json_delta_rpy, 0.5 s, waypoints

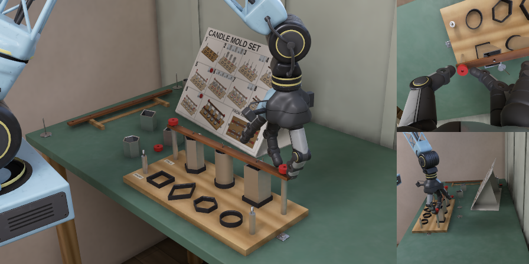R 613 -230 149, 1 0 -100, 18 98 1, 32, tips 0 -29 176, 30 124 157, 0 26 178, -30 122 159. Base. Camera -112 -983 719, 50 75 -43, 82 -57 -5

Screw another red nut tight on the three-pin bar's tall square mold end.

{"arm": {"position": {"x": 0.1, "y": 0.5, "z": -0.9}, "rotation": {"roll": 0.0, "pitch": 0.0, "yaw": -2.6}, "grip": 0.06, "thumb": {"thumb_x": 0.0, "thumb_y": 6.8, "thumb_z": -0.9}, "index": {"index_x": 0.0, "index_y": -1.4, "index_z": 0.9}, "middle": {"middle_x": 0.0, "middle_y": -8.7, "middle_z": -1.4}, "ring": {"ring_x": 0.0, "ring_y": 1.8, "ring_z": -1.9}}, "base": {"forward": -0.2, "left": 0.0, "turn_left": 0.0}}
